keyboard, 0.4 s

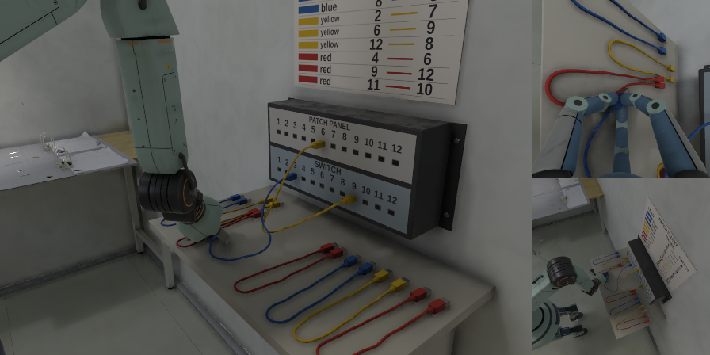R -124 396 768, 17 67 72, 92 -37 13, 9, tips 0 -14 145, 7 4 146, -13 9 146. Base. Camera 414, -1 34 94, 100 3 0

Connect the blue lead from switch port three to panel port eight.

> r23 x9 thumb 0 2 -1 index -2 -1 -1 middle 2 -2 -1
